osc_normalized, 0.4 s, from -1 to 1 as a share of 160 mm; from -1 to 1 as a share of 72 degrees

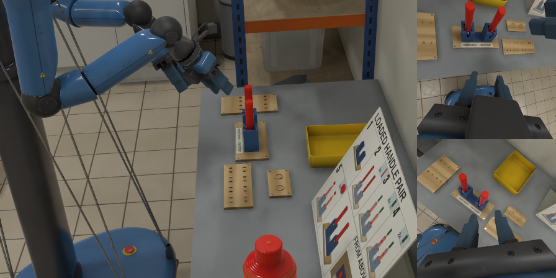R 444 -55 223, 52 23 -82, 70 -67 26, 34. L 340 55 179, 49 -30 -82, -27 -94 19, 36. Base. Camera 509 -1600 1075, -6 84 -54, 100 2 -8

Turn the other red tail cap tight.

done
